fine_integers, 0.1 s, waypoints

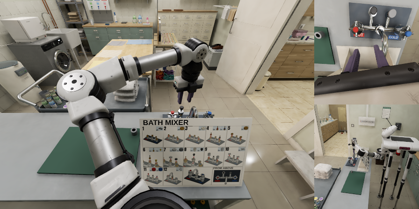R 689 -127 1105, 5 0 -100, 27 -96 1, 37. Base. Camera 254 0 1462, 75 0 -66, 0 -100 0
68858,-12734,110515,31089,4253,766,3673,0,0,0

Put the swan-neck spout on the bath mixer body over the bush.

66678,-7859,111287,29893,9463,162,3673,6,2,-5
